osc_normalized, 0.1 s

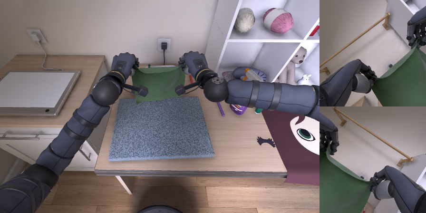R 649 -94 995, 68 19 -70, 68 19 71, 0, tips 16 49 121, 23 58 126, 4 53 124, -13 50 122, -27 52 109. L 641 99 996, 70 -13 -70, -69 13 -71, 0, tips 16 -50 120, 21 -57 126, 4 -53 124, -13 -51 122, -27 -53 110. Base. Head 0 50. Camera 127 0 1367, 64 0 -77, 0 -100 0

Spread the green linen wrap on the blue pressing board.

[-0.019, -0.005, -0.049, 0.000, 0.000, 0.000, 1.00, 0.000, 0.000, 0.000, 0.000, 0.000, 0.000, 0.000, 0.000, 0.000, 0.000, 0.000, 0.000, 0.000, 0.000, 0.000, -0.025, -0.001, -0.049, 0.000, 0.000, 0.000, 1.00, 0.000, 0.000, 0.000, 0.000, 0.000, 0.000, 0.000, 0.000, 0.000, 0.000, 0.000, 0.000, 0.000, 0.000, 0.000, 0.000, 0.000, 0.000, 0.000, 0.000]
